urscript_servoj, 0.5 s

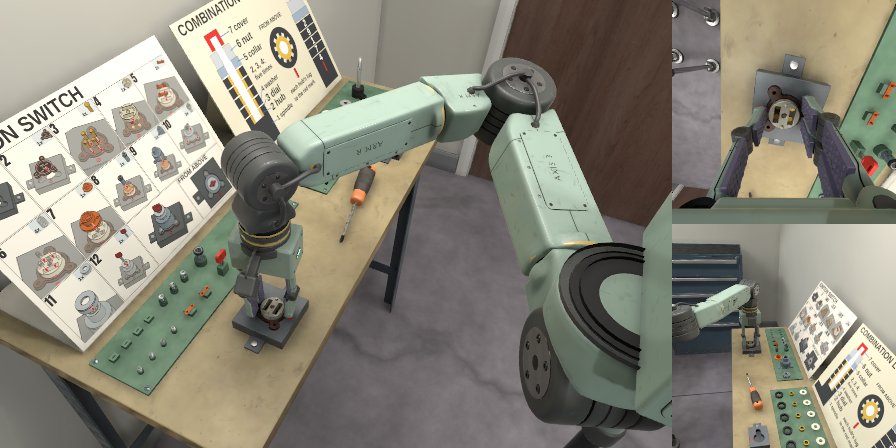R joints 68 101 -83 125 -77 89 -44, 612 -26 862, 0 0 -100, 98 21 0, 40. Torso joints 612. Base. Camera 359 332 1457, 28 -65 -71, -90 -43 4
servoj([1.1827, 1.7643, -1.4437, 2.1865, -1.3439, 1.5619, -0.7659])
rq_move(170)
set_torso([0.612])
set_base([0.000, 0.000, 0.0000])

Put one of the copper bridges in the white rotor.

servoj([1.1815, 1.7794, -1.4143, 2.1741, -1.3148, 1.5793, -0.7707])
rq_move(165)
set_base([0.000, 0.000, 0.0004])
